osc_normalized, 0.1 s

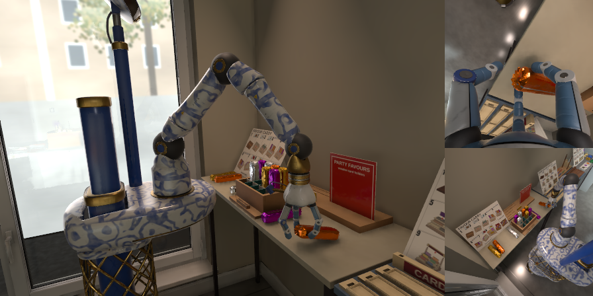R 356 -349 61, 1 0 -100, 100 5 1, 54, tips 0 -39 147, 29 16 148, -29 16 148. Base. Camera -108 -944 449, 36 92 -18, 93 -38 -5

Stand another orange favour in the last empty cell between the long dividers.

[-0.002, -0.001, 0.148, 0.000, 0.000, 0.000, 0.45, 0.000, 0.000, 0.000, 0.000, 0.000, 0.000, 0.000, 0.000, 0.000, 0.000, 0.000, 0.000]
